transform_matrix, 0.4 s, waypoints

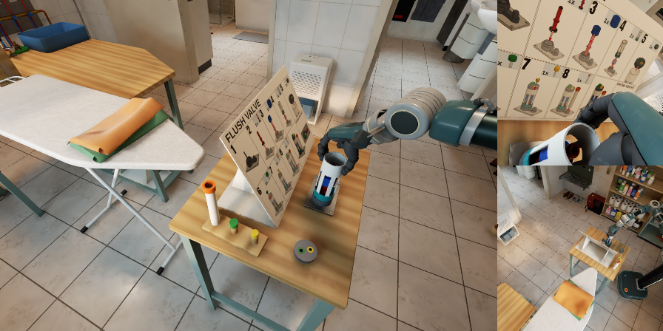R 554 -246 158, 0 -1 -100, 87 49 0, 49, tips 15 15 124, 24 79 126, 6 78 125, -10 42 56, -22 42 51. Base. Head -3 45. Camera 135 -9 576, 71 -3 -70, -5 -100 0
matrix: -0.485 0.874 0.001 0.554 0.874 0.485 -0.007 -0.246 -0.007 -0.003 -1.000 0.158; gripper: 0.049; thumb: 0.015 0.015 0.124; index: 0.024 0.079 0.126; middle: 0.006 0.078 0.125; ring: -0.010 0.042 0.056; little: -0.022 0.042 0.051
base: 0.000 0.000 0.000
head: -0.050 0.779

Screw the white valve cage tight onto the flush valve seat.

matrix: -0.245 0.969 -0.002 0.553 0.969 0.245 -0.009 -0.246 -0.008 -0.004 -1.000 0.157; gripper: 0.034; thumb: 0.018 0.035 0.120; index: 0.023 0.068 0.124; middle: 0.006 0.067 0.123; ring: -0.011 0.042 0.057
head: -0.047 0.780
